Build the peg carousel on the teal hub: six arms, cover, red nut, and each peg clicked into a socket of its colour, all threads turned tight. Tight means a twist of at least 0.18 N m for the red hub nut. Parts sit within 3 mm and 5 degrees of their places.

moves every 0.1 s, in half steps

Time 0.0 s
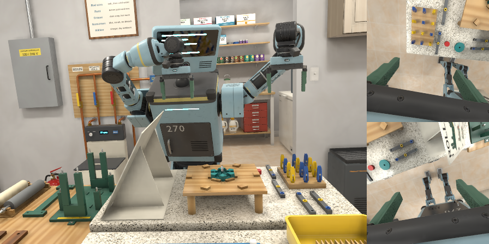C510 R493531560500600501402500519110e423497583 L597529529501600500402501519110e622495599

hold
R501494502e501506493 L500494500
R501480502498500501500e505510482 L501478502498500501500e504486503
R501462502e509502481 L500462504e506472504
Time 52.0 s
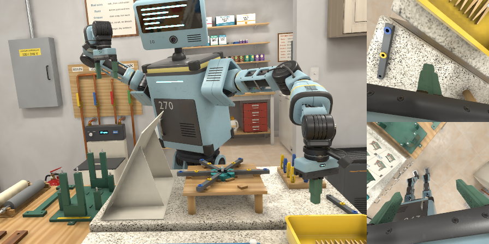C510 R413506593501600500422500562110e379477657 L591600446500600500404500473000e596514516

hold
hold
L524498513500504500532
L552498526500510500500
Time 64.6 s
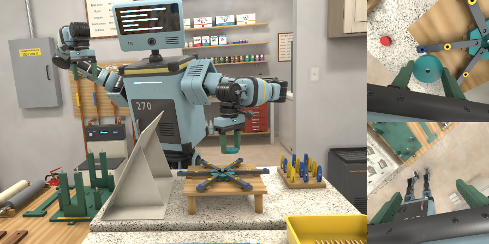C510 R389506590500600501413500549110e345477648 L539578510501600502418502443055e595527561

L459490393498502501500e443410416
L460492395e435426422
L462498405
L472506427
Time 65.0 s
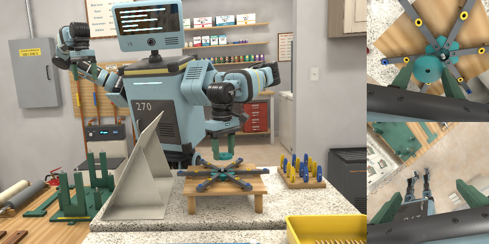C510 R388506590500600501413500549110e345477648 L531577488501600501417502444055e581510544

L483514455
L494512478498500501500
hold
hold
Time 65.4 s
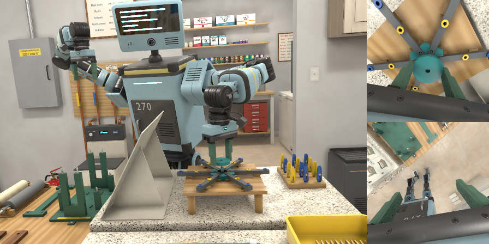C510 R389506590500600501413500549110e345477648 L528579481501600501417501444055e576507539

hold
L502508499
L504514500
L504516500
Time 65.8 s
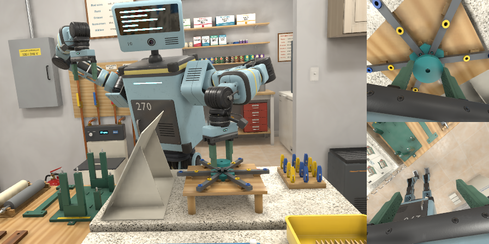C510 R389506590500600501413500549110e345477648 L529580481501600500417501444055e576508539

L502516499
L500510500
hold
L500500500
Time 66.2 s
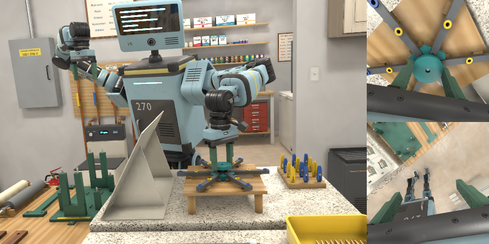C510 R389506590500600501413500549110e345477648 L529582481501600500417501444055e576508539

hold
L500502500
L500508500
L500514500
L500516500
